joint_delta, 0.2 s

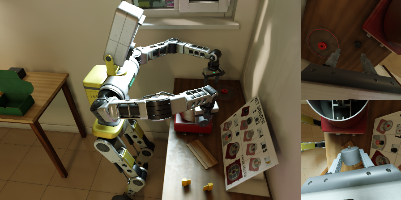R joints 115 17 -122 83 -53 64 -58, 482 -39 198, -5 18 -98, 94 33 2, 51. L joints 83 53 -82 78 -95 92 -39, 516 343 153, 1 0 -100, -90 -44 -1, 62. Torso joints 420. Base. Camera 448 -844 1012, -21 73 -65, 97 23 -6

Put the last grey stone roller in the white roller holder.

R543449512505538499594490 L499501500501500499500500 B500500500
